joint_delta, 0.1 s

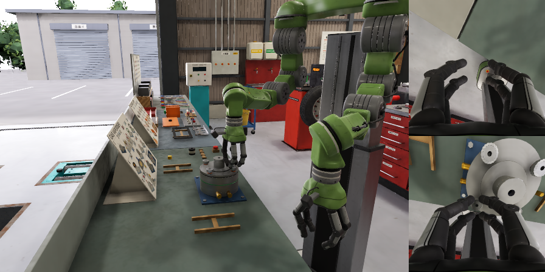R joints -19 -22 79 43 136 125 -108, 465 -68 134, 0 0 -100, -12 -99 0, 6, tips 18 -11 147, 18 11 147, -18 12 147, -18 -12 147. L joints 20 -3 62 36 141 117 -139, 514 354 100, -1 0 -100, 18 -98 0, 37, tips 19 27 146, 18 -26 147, -18 -26 147, -18 27 146. Torso joints 847. Base. Camera 1040 719 519, -48 -83 -28, -87 50 -1

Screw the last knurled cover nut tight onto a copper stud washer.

R502488527465524464230501t500500500i500500500m500500501r500500500 L500500500500500500500501t500500500i500499500m500500500r500500500 B500500500
